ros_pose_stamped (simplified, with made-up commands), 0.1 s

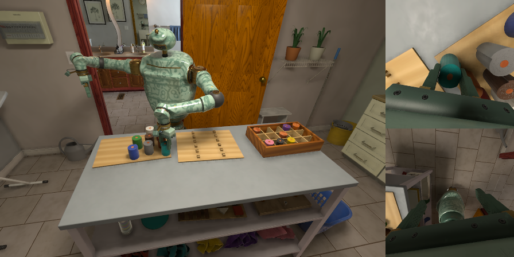R 371 -451 1032, -1 0 -100, -65 -76 1, 110. L 527 212 881, 0 0 -100, -22 -98 0, 41. Base. Camera 1216 619 1492, -80 -29 -53, -35 93 2
right_pose: {position: {x: 0.3712, y: -0.4509, z: 1.0323}, orientation: {x: 0.938, y: -0.345, z: -0.006, w: 0.003}}
right_gripper: {position: 0.1100}
left_pose: {position: {x: 0.5269, y: 0.2119, z: 0.8806}, orientation: {x: -0.994, y: 0.108, z: -0.001, w: 0.001}}
left_gripper: {position: 0.0413}
base: {forward: 0.0000, left: 0.0000, turn_left: 0.000}

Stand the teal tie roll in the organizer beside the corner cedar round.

right_pose: {position: {x: 0.3713, y: -0.4510, z: 1.0322}, orientation: {x: 0.938, y: -0.345, z: -0.006, w: 0.003}}
left_pose: {position: {x: 0.5264, y: 0.2117, z: 0.8971}, orientation: {x: -0.994, y: 0.108, z: -0.002, w: 0.000}}
left_gripper: {position: 0.0408}
base: {forward: 0.0000, left: -0.0002, turn_left: 0.000}
